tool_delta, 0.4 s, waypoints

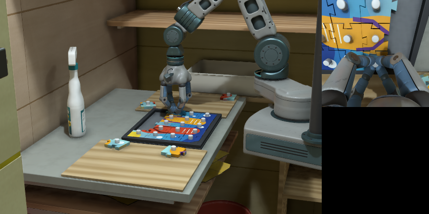R 44 574 1803, 0 100 0, -46 0 89, 9, tips 0 -13 157, 14 0 157, 0 15 157, -14 0 157. Base. Camera 614, 0 30 95, 100 2 0

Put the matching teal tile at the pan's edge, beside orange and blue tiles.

R500500504500500500491t500506497i487502493m500488494r512502494 B500500500
